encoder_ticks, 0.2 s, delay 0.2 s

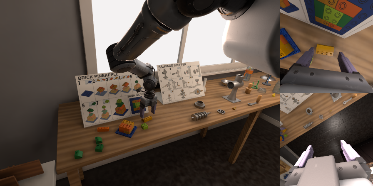R joints -24 134 32 114 -71 35 142, 428 -346 545, 0 0 -100, 0 -100 0, 94. L joints 44 32 -73 65 -63 -29 -39, 470 240 46, 0 0 -100, 51 -86 0, 79. Torso joints 697. Base. Camera -302 386 595, 88 -10 -46, -9 -99 5
1770,3569,2410,3347,1235,2445,3658,94,2552,2408,1221,2792,1327,1714,1608,79,697,0,0,2048

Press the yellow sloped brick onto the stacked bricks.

1770,3569,2410,3347,1235,2445,3658,94,2538,2391,1207,2741,1373,1727,1568,79,697,0,0,2048
